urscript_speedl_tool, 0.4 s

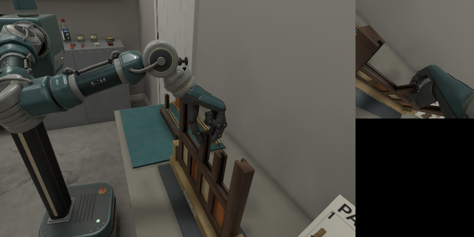R 76 303 429, 8 96 -25, 95 0 31, 15, tips 15 30 124, 24 60 126, 6 61 126, -10 42 56, -22 42 51. Base. Camera 571, 1 51 86, 100 -1 0

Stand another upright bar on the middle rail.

speedl(in_tool([0.002, 0.000, 0.008, 0.00, 0.00, 0.00]), a=5)
rq_move(211)
set_thumb([-0.003, -0.042, 0.012])
set_index([0.004, 0.024, 0.007])
set_middle([0.000, 0.022, 0.009])
set_ring([0.000, 0.000, 0.000])
set_little([0.000, 0.000, 0.000])
set_base([0.000, 0.000, 0.000])
